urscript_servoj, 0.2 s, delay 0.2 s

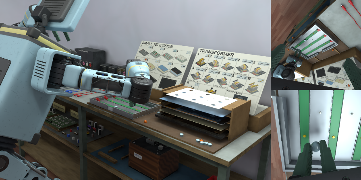R joints 103 51 -71 109 81 -98 130, 494 -262 860, 0 0 -100, 97 26 0, 16. L joints 145 59 -64 119 126 -93 16, 368 190 1173, 17 -45 -88, 86 50 -9, 110. Torso joints 356. Base. Camera -547 -1266 1353, 70 66 -28, 69 -72 3
servoj([1.7986, 0.8975, -1.2360, 1.8998, 1.4205, -1.7183, 2.2699]) # right
rq_move(219) # right
servoj([2.5330, 1.0239, -1.1170, 2.0845, 2.2063, -1.6195, 0.2712]) # left
rq_move(0) # left
set_torso([0.356])
set_base([0.000, 0.000, 0.0000])

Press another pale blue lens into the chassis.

servoj([1.8272, 0.6224, -1.2794, 1.7324, 1.3655, -1.7254, 2.3711]) # right
rq_move(234) # right
servoj([2.5349, 1.0230, -1.1159, 2.0839, 2.2074, -1.6199, 0.2725]) # left
